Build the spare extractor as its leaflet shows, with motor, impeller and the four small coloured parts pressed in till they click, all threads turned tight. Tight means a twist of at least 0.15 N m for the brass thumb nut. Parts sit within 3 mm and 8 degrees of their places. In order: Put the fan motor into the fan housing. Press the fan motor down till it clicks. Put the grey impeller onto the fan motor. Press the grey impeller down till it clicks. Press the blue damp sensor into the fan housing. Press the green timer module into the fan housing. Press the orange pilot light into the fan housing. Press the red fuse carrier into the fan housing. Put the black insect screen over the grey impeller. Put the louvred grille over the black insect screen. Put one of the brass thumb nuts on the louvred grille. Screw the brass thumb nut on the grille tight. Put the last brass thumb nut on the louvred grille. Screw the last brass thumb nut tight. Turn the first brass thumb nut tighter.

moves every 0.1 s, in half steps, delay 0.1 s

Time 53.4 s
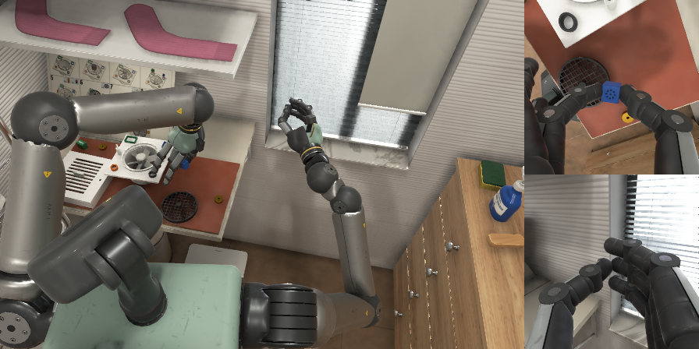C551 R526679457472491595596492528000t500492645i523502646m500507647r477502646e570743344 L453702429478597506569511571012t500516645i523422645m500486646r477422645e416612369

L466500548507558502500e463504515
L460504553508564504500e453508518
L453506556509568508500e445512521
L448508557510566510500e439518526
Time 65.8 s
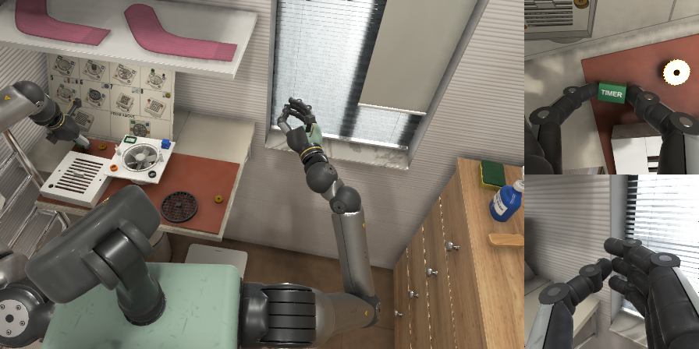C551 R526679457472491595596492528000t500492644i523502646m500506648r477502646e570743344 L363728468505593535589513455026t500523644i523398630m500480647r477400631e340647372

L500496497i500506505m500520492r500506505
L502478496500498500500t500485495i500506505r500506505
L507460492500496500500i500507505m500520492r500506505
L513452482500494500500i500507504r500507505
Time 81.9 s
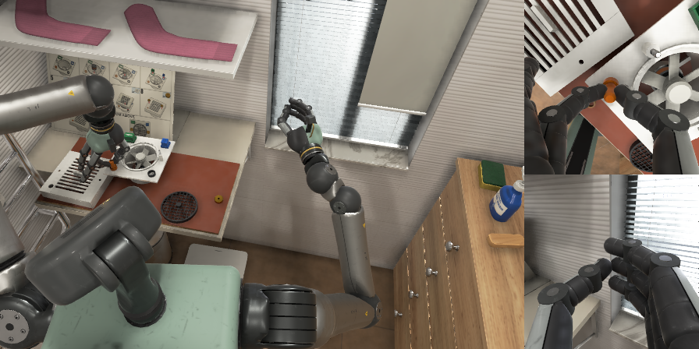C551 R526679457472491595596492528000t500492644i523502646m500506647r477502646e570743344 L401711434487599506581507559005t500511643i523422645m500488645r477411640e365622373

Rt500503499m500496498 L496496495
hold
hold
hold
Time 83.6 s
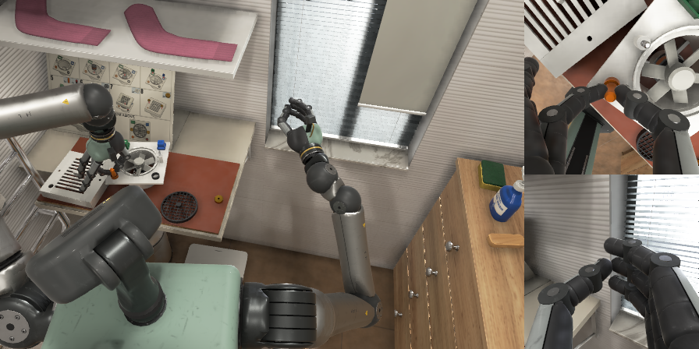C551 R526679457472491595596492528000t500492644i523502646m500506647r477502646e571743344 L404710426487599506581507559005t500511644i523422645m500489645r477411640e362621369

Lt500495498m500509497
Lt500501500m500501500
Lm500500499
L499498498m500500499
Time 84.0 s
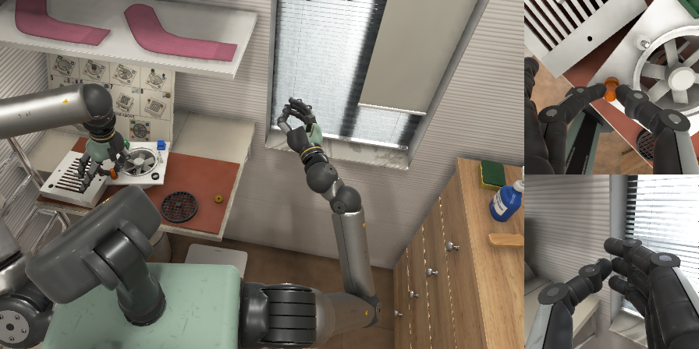C551 R526679457472491595596492528000t500492644i523502646m500506647r477502646e570743344 L404710426487599505581507559009t500513644i523422645m500487646r477411640e362621369

Rt500503499m500496498 Lt500501499m500500499
Lt500503500m500498500
L500498497t500508500i500492496m500493500r500496497
Rt500502499m500497499 Lt500509500i500486492m500492500r500493495
Lt500507501i500486492m500494501r500490492
Li500487491
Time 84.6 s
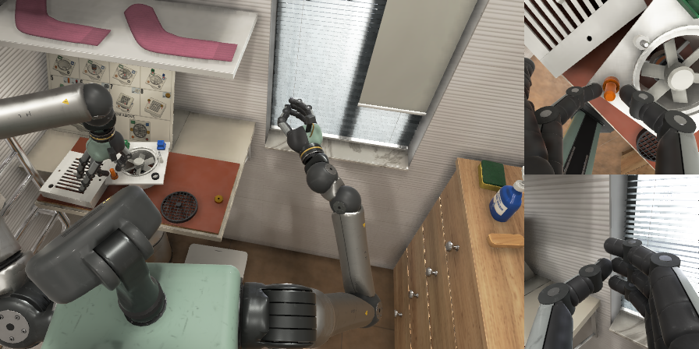C551 R526679457472491595596492528000t500492644i523502646m500506647r477502646e570743344 L404710426488599506581507559020t500519644i523416642m500481646r477408638e362621369

Li500489492
Li500491493r500493494
Lt500501500r500494494
L499498498i500496497r500493494
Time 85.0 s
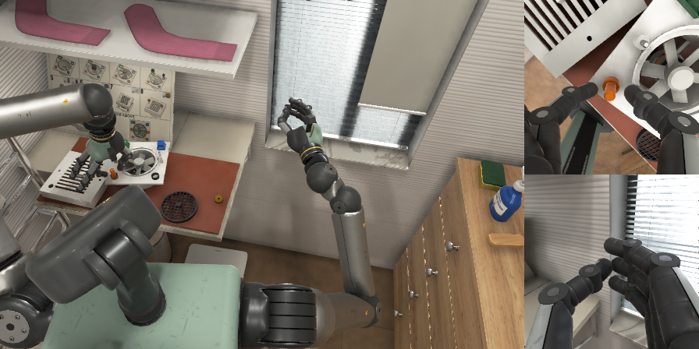C551 R526679457472491595596492528000t500492644i523502646m500507647r477502646e570743344 L404710426487599505581507558027t500522645i523402633m500478647r477404635e362621369

Li500497498
L499494498
Rm500496498 L499476496r500499498
L499458498500502500500
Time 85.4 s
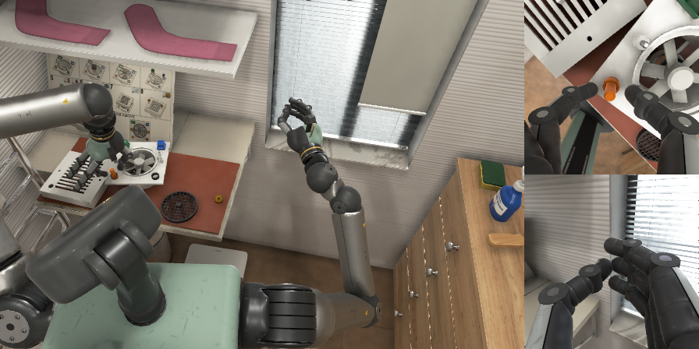C551 R526679457472491595596492528000t500492644i523502646m500507647r477502646e570743344 L404709426487599505581507559027t500523645i523397629m500478647r477398629e362621369

L493456508503504500500e514480486
Rm500496499 L489462522502508499500r500499499
L483472539502512499500r500500501
L476484553503516497500
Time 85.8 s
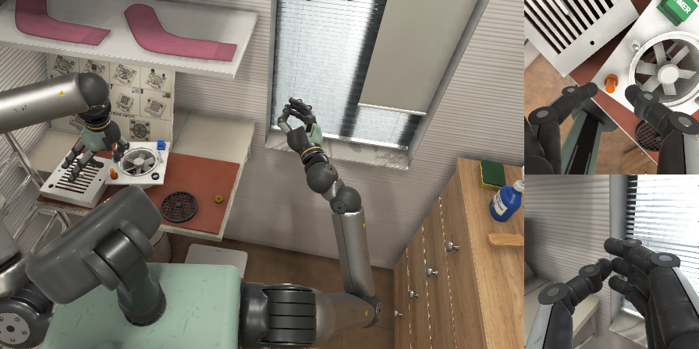C551 R526679457472491595596492528000t500492644i523502646m500506647r477502646e570743344 L403701428488599507583506556028t500523645i523397629m500478647r477398629e364617366

L471494557503518497500r500500501
L467502555504518499500
L461512554506520498500
L456520551506522498500r500499499
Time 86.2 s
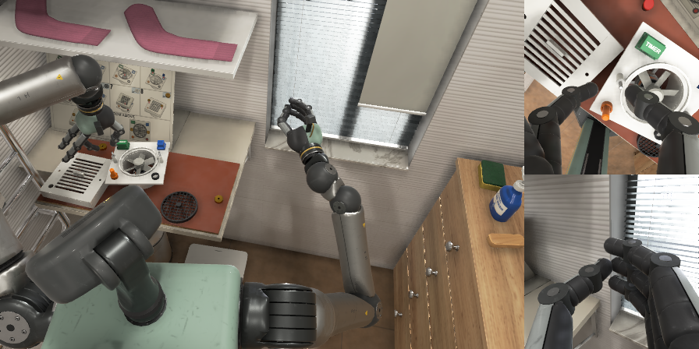C551 R526679457472491595596492528000t500492644i523502646m500506647r477502646e570743344 L397699441491599510589504545028t500523645i523397629m500478647r477398630e365619369

L449528549507522499500r500498498
L448534544509522498500
L455536536507522499500e469538515
L465532533506520498500e471542521
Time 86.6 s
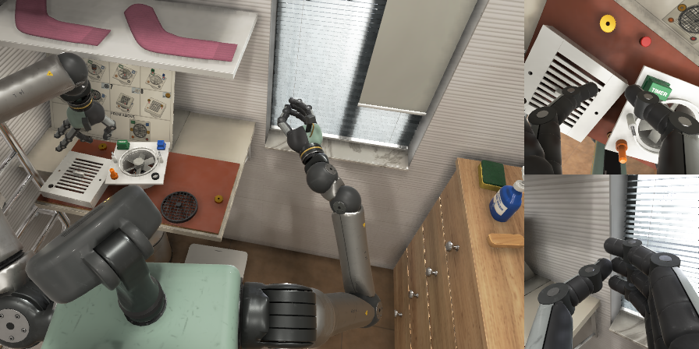C551 R526679457472491595596492528000t500492644i523502646m500506647r477502646e571743344 L387706452495599516596501529028t500523645i523397629m500478647r477399631e361624372

L480532529504516499500e479540522
L496530527506512501500e492532522
L512524524506510501500e500528523
L526520520504512499500e504526525
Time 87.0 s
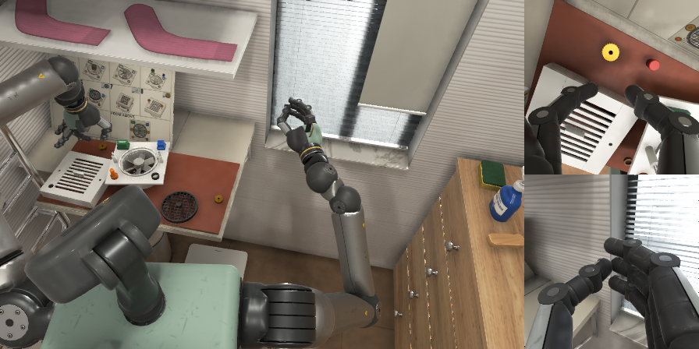C551 R526679457472491595596492528000t500492644i523502646m500506647r477502646e571743344 L382713460498598520599499516028t500523645i523397629m500478647r477399631e357632376

L543522519504514499500e514522527
L552526520506514501500e520518528
L545528515506512501500e514524527
L532528508503508500500e505528522
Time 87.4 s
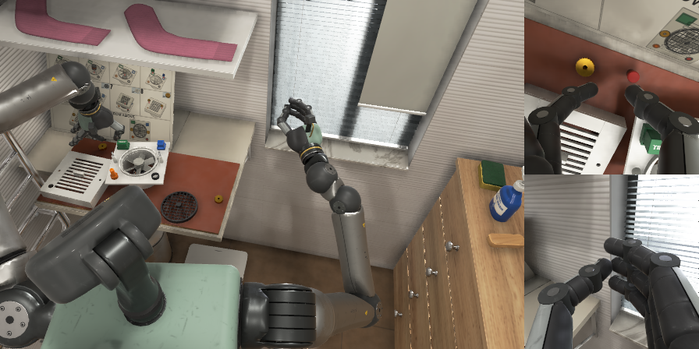C551 R526679457472491595596492528000t500492644i523502646m500506647r477502646e571743344 L391718465500597523600499507028t500523645i523397629m500478647r477399631e359636381

Rm500497498 L514518502502504499500e501522514
L503504500502502499500
hold
Rm500497499
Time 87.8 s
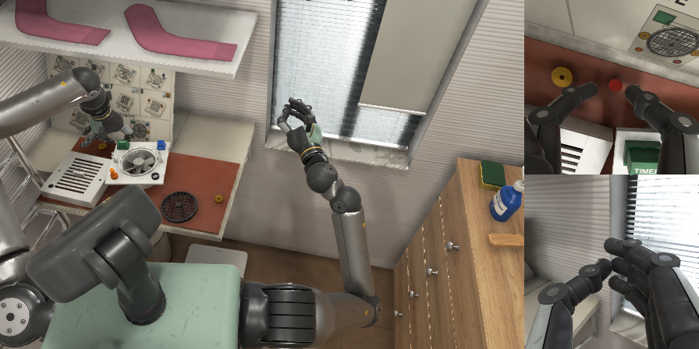C551 R526679457472491595596492528000t500492644i523502646m500506647r477502646e571743344 L395723466501597524600499502028t500523645i523397629m500478647r477399631e359640384

L500500497
L504506499
L508514501
L507520502
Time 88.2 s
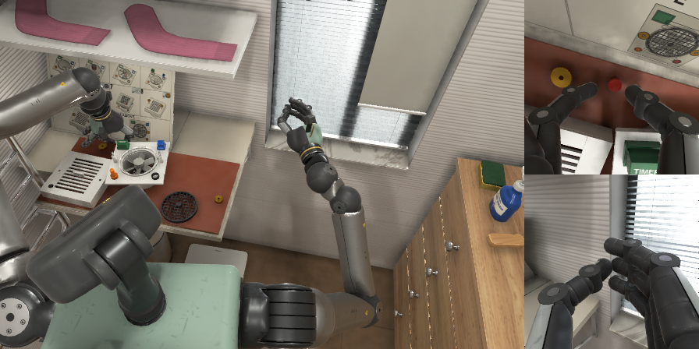C551 R526679457472491595596492528000t500492644i523502646m500507647r477502646e571743344 L396723466501597524600498502028t500523645i523397629m500478647r477399631e359640384

L503524500
L499514498
hold
hold
